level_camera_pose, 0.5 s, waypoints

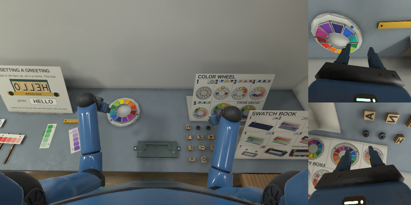R 337 742 366, 12 93 35, -95 20 -23, 53. L -289 736 430, -1 94 35, -98 -8 18, 53. Base. Head 0 57. Camera 848, 0 84 54, 100 0 0
R584686341512593535405520477053 L428684357499594535402492518053 B500500500 E500500

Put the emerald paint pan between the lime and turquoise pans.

R584685341 L416684331488594533401486506053
